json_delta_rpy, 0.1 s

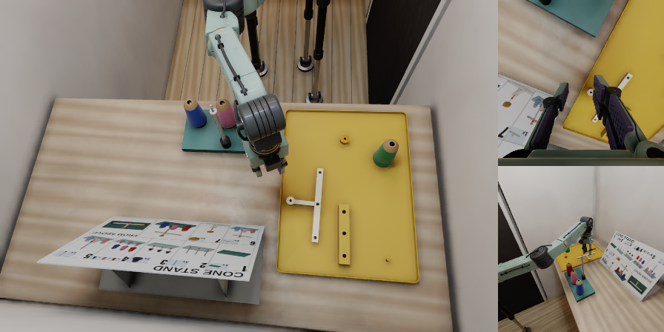R 857 -131 142, 0 -1 -100, -26 96 -1, 40. Base. Camera 1160 -118 938, -36 -7 -93, 8 99 -11

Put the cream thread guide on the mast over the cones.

{"arm": {"position": {"x": 4.5, "y": 4.6, "z": -5.9}, "rotation": {"roll": 0.1, "pitch": -0.1, "yaw": 7.7}}}
